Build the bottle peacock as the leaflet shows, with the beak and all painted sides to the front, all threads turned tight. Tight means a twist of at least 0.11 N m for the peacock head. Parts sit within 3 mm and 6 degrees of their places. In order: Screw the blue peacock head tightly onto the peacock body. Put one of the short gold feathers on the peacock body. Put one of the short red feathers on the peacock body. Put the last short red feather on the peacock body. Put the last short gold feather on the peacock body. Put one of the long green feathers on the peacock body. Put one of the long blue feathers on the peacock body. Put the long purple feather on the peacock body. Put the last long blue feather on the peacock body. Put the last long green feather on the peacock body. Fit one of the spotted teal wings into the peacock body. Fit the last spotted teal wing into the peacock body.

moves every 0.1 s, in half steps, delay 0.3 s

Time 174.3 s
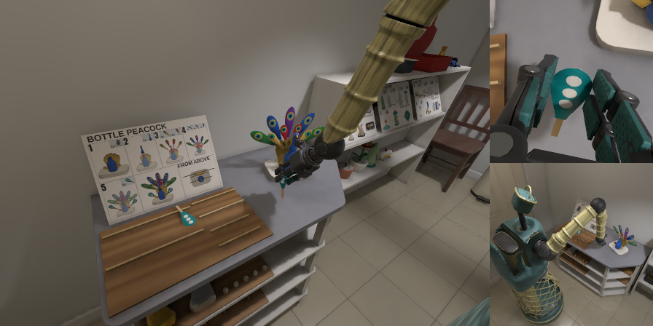C533 R543622421458578546591537519040e587462365

R593484579532528535500e622568521
R596484580532528535500e620574516
R596486580532528535500e613584513
R591486579532526535500e600586511
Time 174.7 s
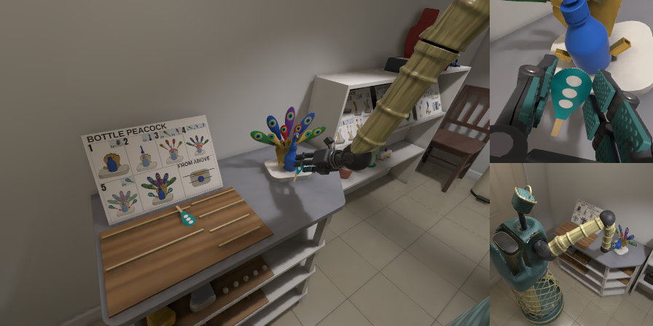C533 R564619438453552571581557512040e613472371

R575492573529524532500e573586512
R551498561523520525500e545578513
R520506542517514516500e516558514
R495510522510508508500e496540516
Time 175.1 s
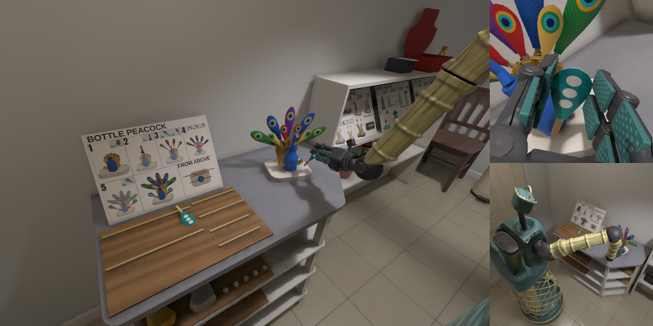C533 R584616455459522588566574512040e638488374

R490506509
hold
hold
hold
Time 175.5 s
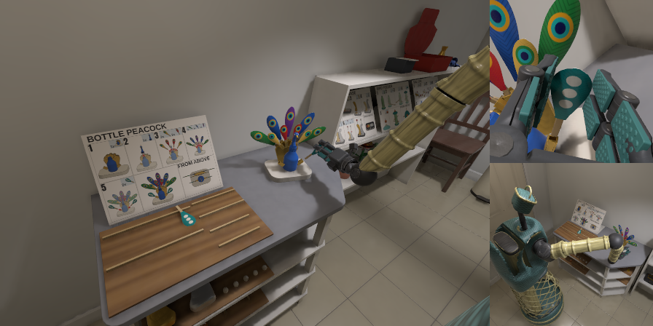C533 R588617463466509594559579514040e643501376

hold
hold
R498498499
hold
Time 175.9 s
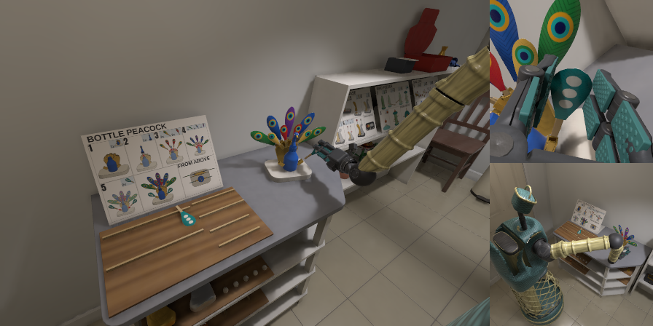C533 R588617463466509594560579514040e643502377

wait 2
R496502499
R494504500
R491506498502500501500
R491506496
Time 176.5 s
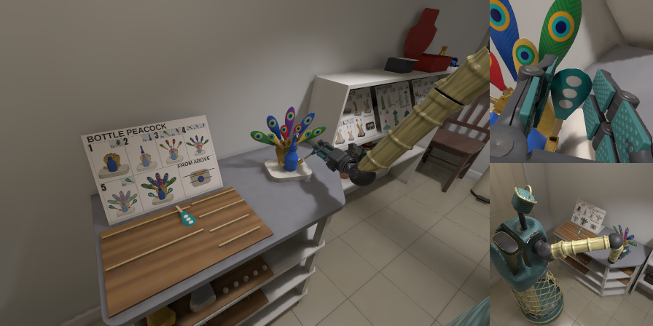C533 R587617463466509594560579515040e642502377

R491506496500500500500
R491506498
R491506496
R491506496
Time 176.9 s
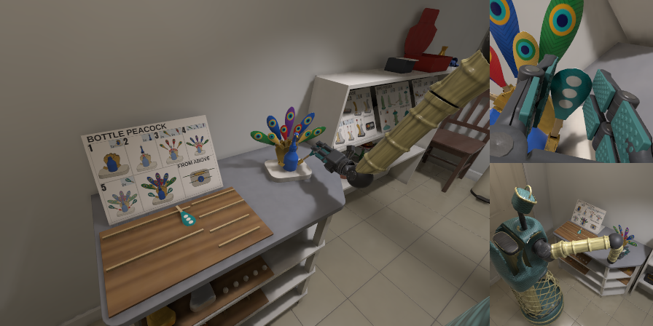C533 R586619463466508594559579515040e641503378

R489506497
R489504497
R491504496
R491504496
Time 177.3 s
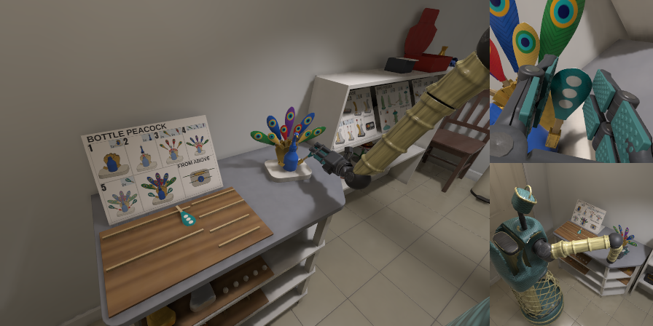C533 R584620463466508594559579515040e639504379

R491506498
R491506498
R491506496
R493504498e502508501
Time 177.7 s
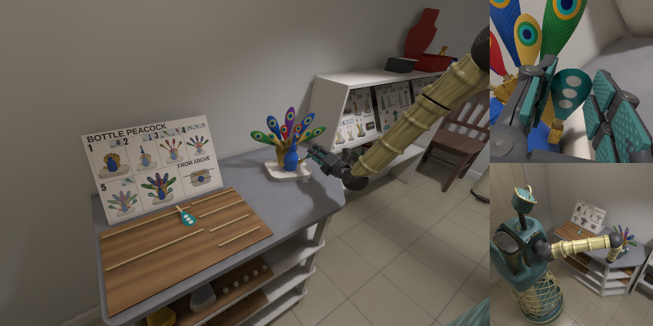C533 R582622462466508594559579515040e638505380

R495502497
R500498500e494498502
R500498500
hold
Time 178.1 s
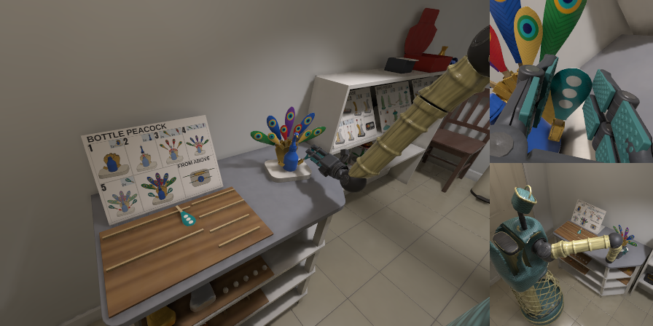C533 R581623462466508594559579515040e637507380

hold
hold
hold
R499498498500500500510
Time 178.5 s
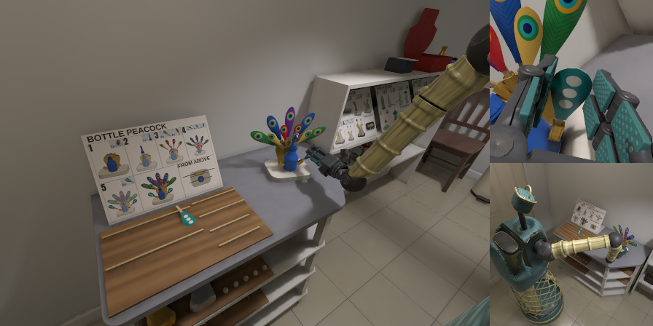C533 R581623462466508594559579515040e636506380

R499498498500500500509
hold
hold
R499498488496502501500
R497492466489504505500
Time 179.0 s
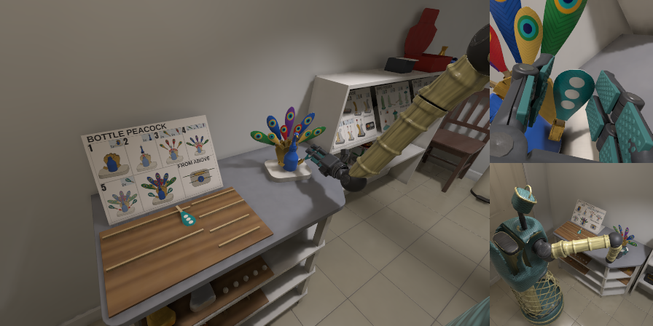C533 R581622462466508594559579515049e636506380

R475492445480510511500
R436496432470518518500e492472494
R407502430462520522500e477478500
R397502430461522523500e460478504
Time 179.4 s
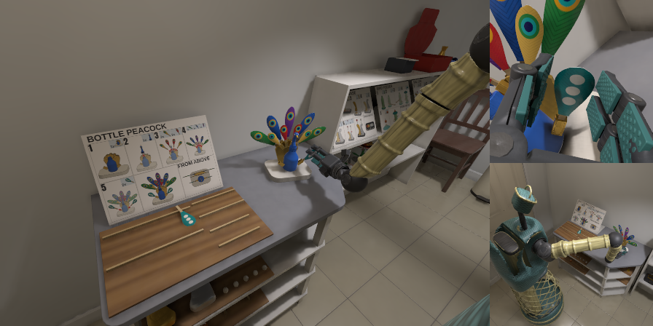C533 R580622459467511594558581511049e637504379

R395504431461524523500e444478509
R395506431460526521500e436480509
R395506433462526520500e432484510
R396506435462526520500e430486508
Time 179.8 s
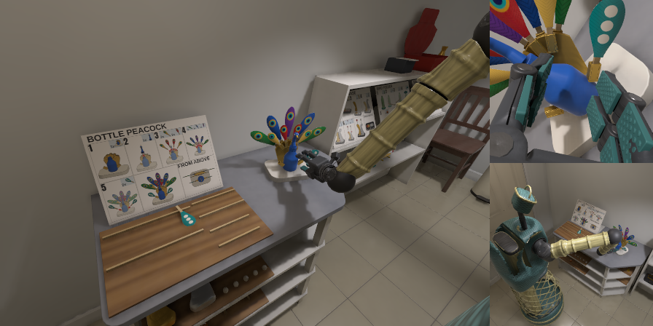C533 R563622444478531592544588481049e633498379

R396506435462528520500e432488508
R396506435461530519500e429492506
R396506435461530519500e427496505
R396506437463530518500e429502504
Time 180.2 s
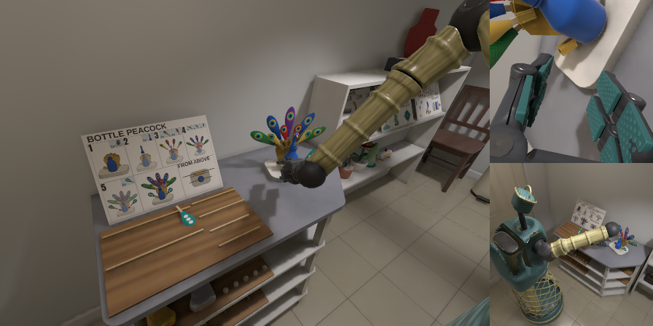C533 R540624429489554583522583449049e618495381

R396504437463532516500e431508504
R396506435463532516500e433514505
R396508437464532514500e433522505
R394506437464534514500e435530505
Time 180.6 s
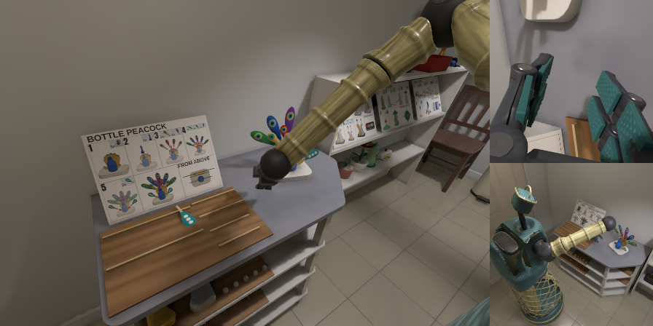C533 R517625414497575567496567425049e602495383

R394508435464536514500e435538505
R396508437466536511500e437542504
R399512438466536511500
R399514438468536511500
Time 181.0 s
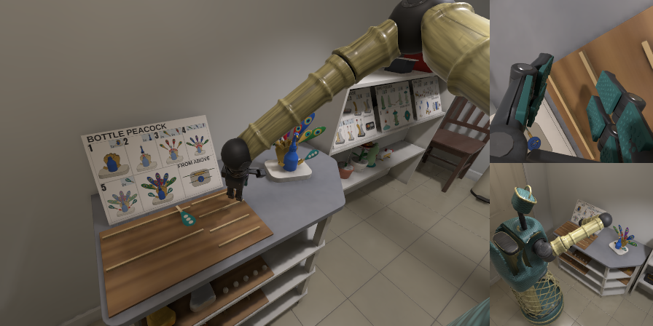C533 R494627399502590544469542415049e586499384

R404516443469534508500
R421522453475528507500
R449528470483520505500
R476530488488512503500
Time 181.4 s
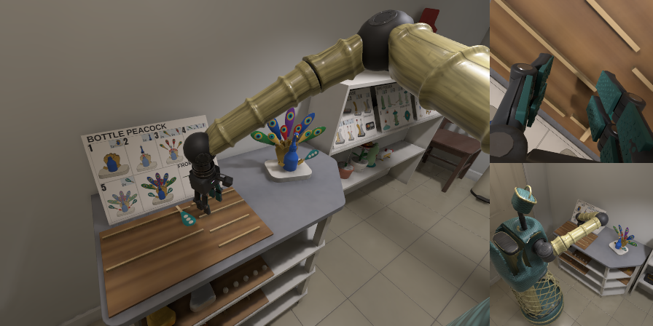C533 R471629385504598518443517420049e571509384

R496522499494506502500
R501512502
hold
hold
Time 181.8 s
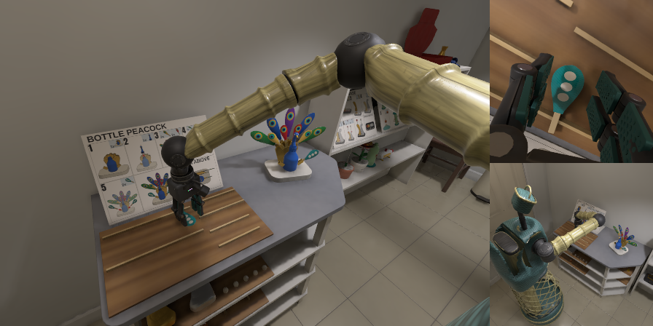C533 R459635377503600503430504429049e563519384

hold
hold
R502500499
R502500499
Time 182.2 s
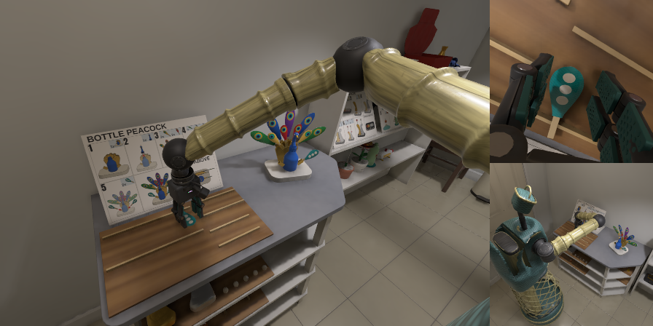C533 R459636377502600502429503429049e563520384

R502500501
hold
hold
hold
R500510500500502500500
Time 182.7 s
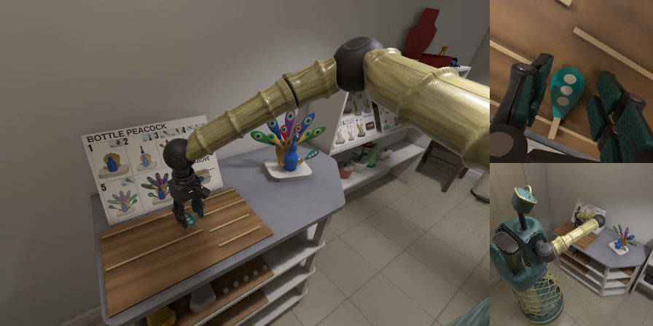C533 R459636377502600502429503429049e563520384

R500520500
R500524500
R500520500
R500514500
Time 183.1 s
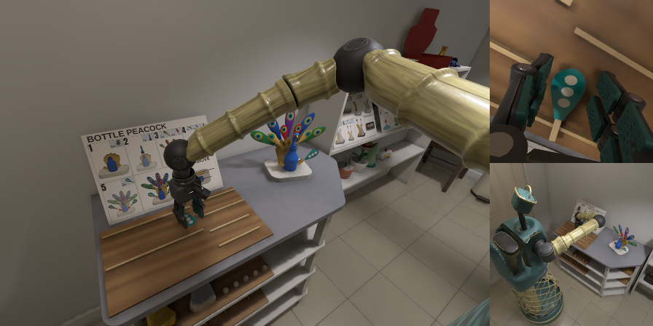C533 R459638377502600502429503430049e563521384

R500508500
R500504500
hold
R498500499501500502483
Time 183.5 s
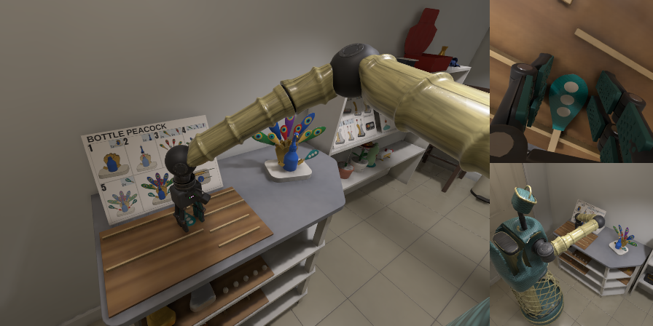C533 R459642378502600502429503430049e562523384

hold
R500500500
hold
hold
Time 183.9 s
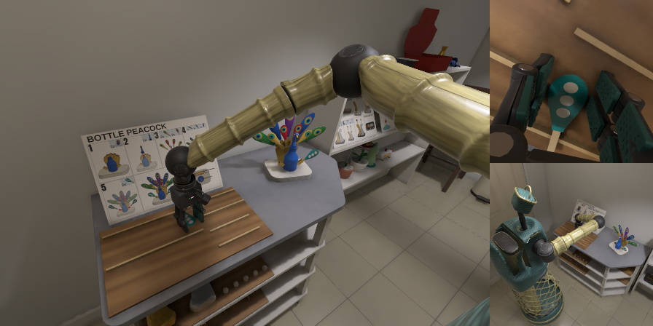C533 R459642378502600502429503430042e562524384

hold
R500486500
R500474500500502500500
R502464501507512502500
R508462508514524507500
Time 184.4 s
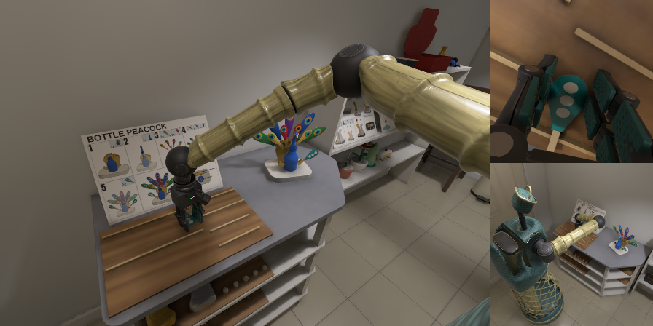C533 R459642378502600502429503430041e562524384

R523462523522538511500
R537468538525550516500
R546472548528554521500e548454502
R548478547527552524500e546466502
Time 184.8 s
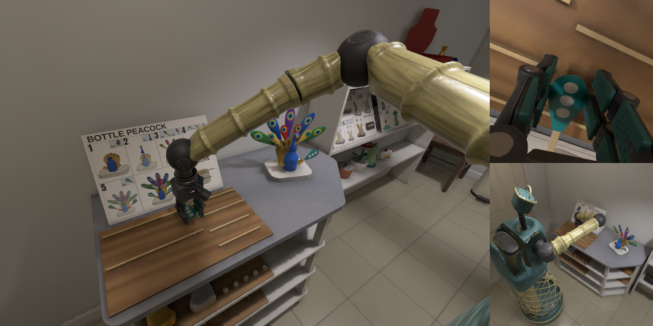C533 R461634379499600510420505440041e564517384

R546480550526552528500e553476505
R548482549527552532500e553492506
R548482547526550535500e563504510
R548484547522548538500e568522513
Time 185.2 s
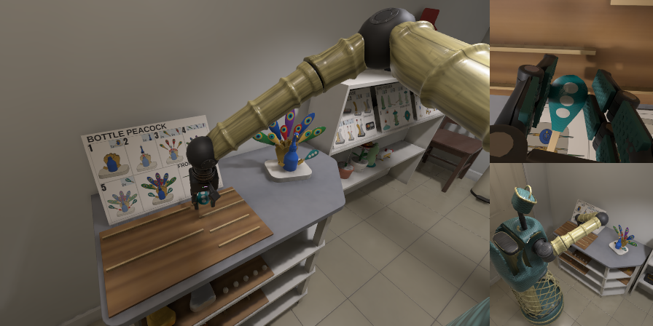C533 R471629390490594532403498477041e573507384

R548486549521546540500e572534514
R549486551522544544500e576544513
R548484549523542546500e580554512
R548484547521540548500
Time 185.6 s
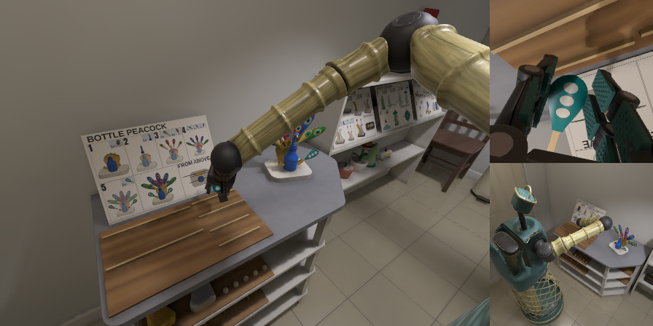C533 R481625401482582554405471512041e587508386

R546486550520536551500
R549486551519534555500
R548484549517532557500
R548486549517528557500
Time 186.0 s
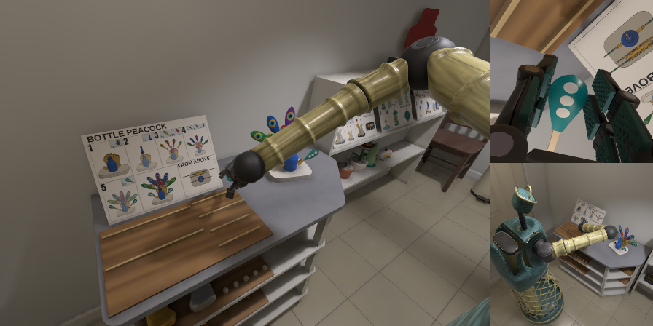C533 R492621411475565572429438532041e605518389

R548486549517524557500e579578487
R548488549516520560500
R551488551516518562500
R551488551516514562500
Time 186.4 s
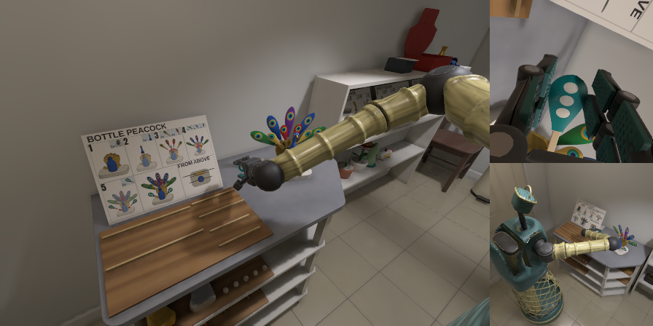C533 R502618423470543585470411535041e622532388

R548490547515510562500
R548492547515506562500
R542500543512504555500
R535506536509500543500
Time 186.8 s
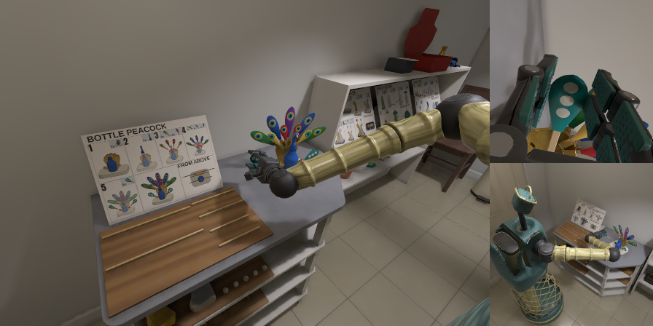C533 R513615434466518592518405525041e638547384

R524510527506500531500
R515512519505500519500
R509508510503500510500
hold
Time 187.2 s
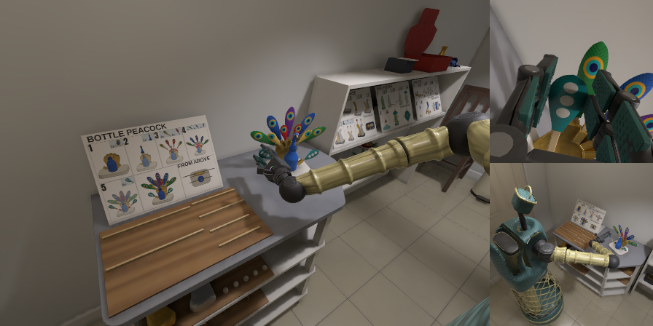C533 R522615442465498594553417518041e647557379

hold
hold
hold
R498500499
hold
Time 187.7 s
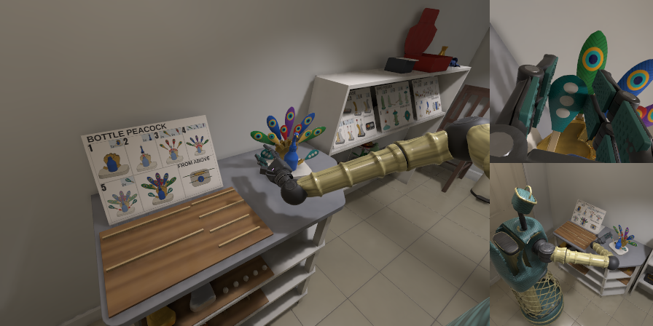C533 R524616444465494594559421517041e648560378

R498498499
R498498501
hold
hold
hold
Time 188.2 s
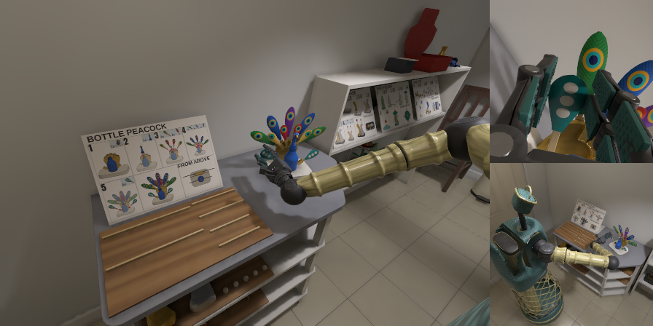C533 R523616444465494594559421517041e648560378

R501502502
R502504506
R503504510500502500500
R503504510
R502504508
R503506505
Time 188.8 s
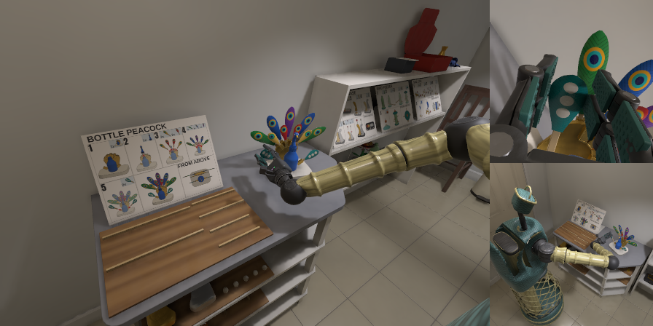C533 R523616445465494594559421517041e648560378

R507506504
R509506502
R508506500
R509506502
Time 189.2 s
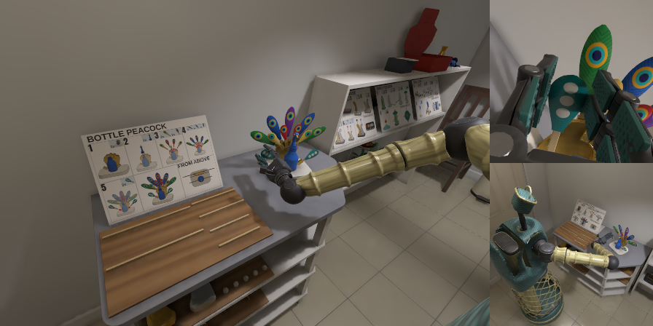C533 R524617447466494594559421516041e647560379

R507506502
R507506502
R509506502
R509506502
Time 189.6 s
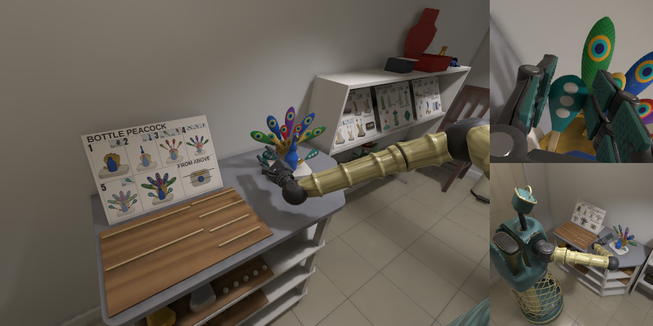C533 R526619448466494594559421516041e648561378

R509506502
R509506502
R506506500
R506506500
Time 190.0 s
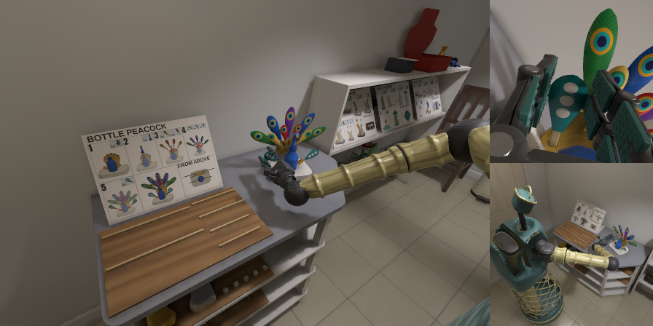C533 R528620448466494594559421516041e649561378

R504504501
R500500500
hold
hold
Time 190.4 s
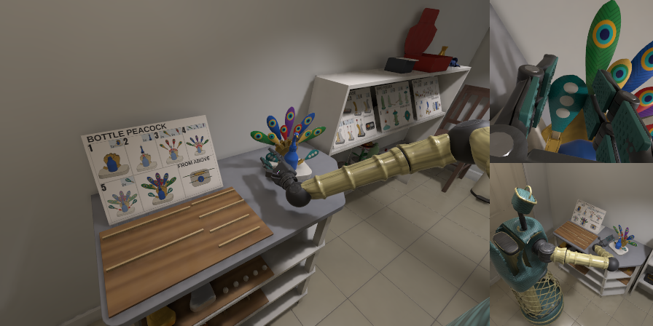C533 R530622448466494594559421516041e650561377

hold
hold
hold
R500498500500500500511
hold
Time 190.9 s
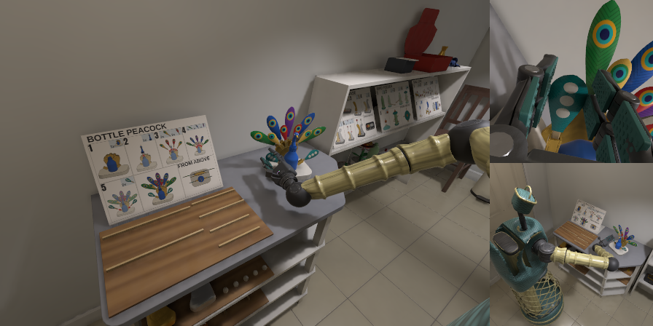C533 R530622448466494594559421516041e650561377

hold
R498500499
R497498497
R499496482
R501492465
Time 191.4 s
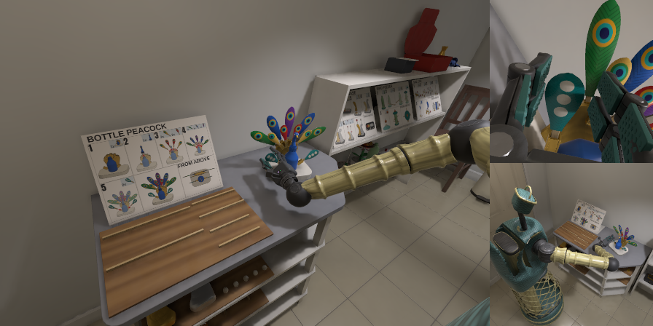C533 R530622449466494594559421516052e650561377

R502484446
R502474431502500501523
R507458432
R509444440
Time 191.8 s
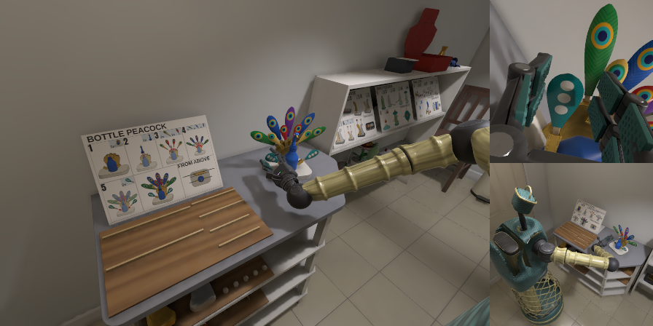C533 R530621445466494594559421516052e651561377

R510436446500500500500
R510434454
R509442464e527484486
R508458475
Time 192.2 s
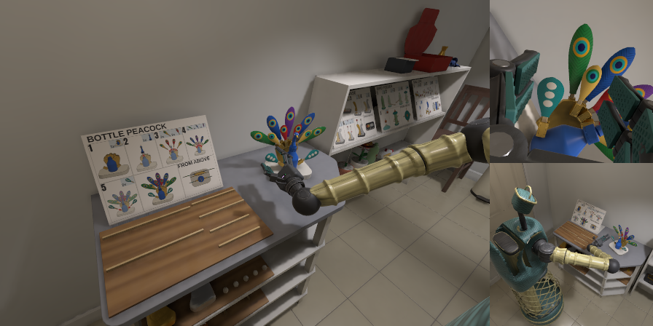C533 R531613430466493594559421516075e657558375

R503478487
hold
hold
hold
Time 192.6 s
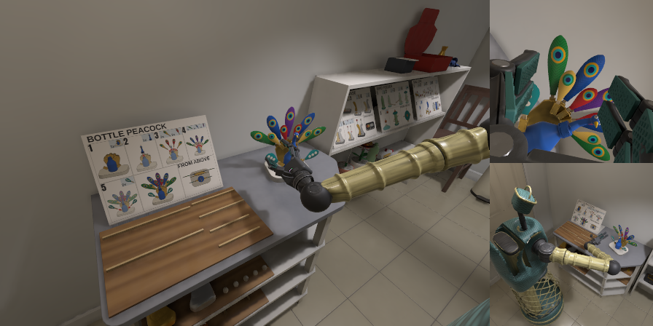C533 R534601422466494594559421516075e663554372

R499498498
hold
hold
R499498498
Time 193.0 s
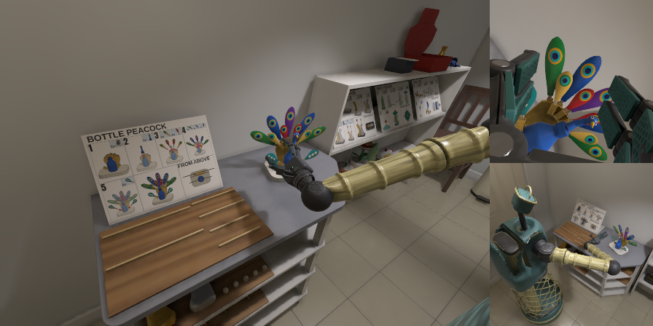C533 R534600422466493594559421516075e663554372

hold
hold
hold
hold
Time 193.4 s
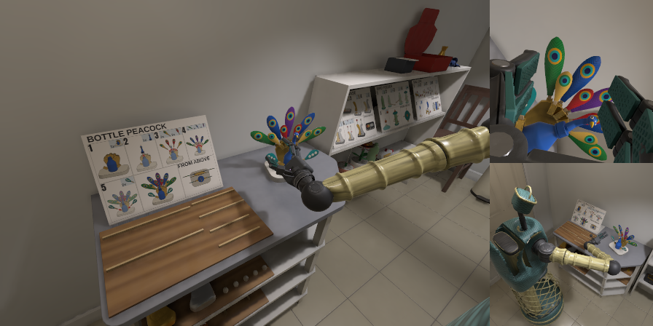C533 R534600421466493594559421516075e663553372

hold
hold
hold
hold
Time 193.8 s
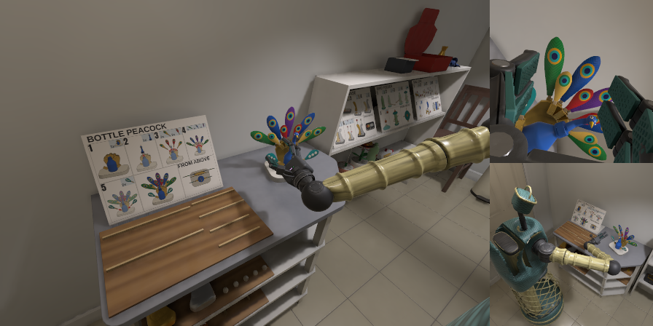C533 R534599421466493594559421516075e663553372

done
